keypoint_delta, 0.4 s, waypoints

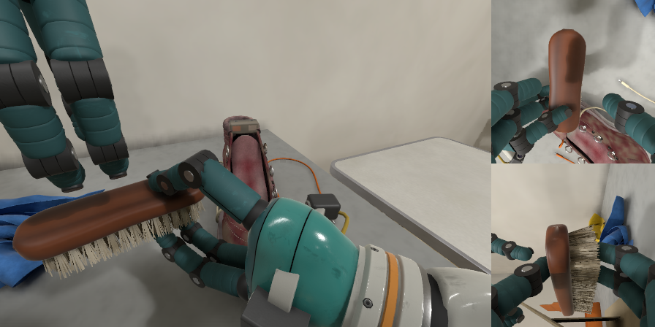R -67 128 147, -86 0 51, 1 100 1, 31, tips 0 -24 145, 12 24 146, -12 24 146. L -109 60 137, -1 100 -1, -55 0 84, 53, tips 0 35 145, 12 -35 146, -12 -35 146. Base. Head -12 30. Camera 1059, 0 50 86, 100 0 0

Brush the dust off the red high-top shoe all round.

R500500500500514500500485500t500529486i500475490m500474490 L512532499498501504504501495t500503500i500498500m500498500 B500500500
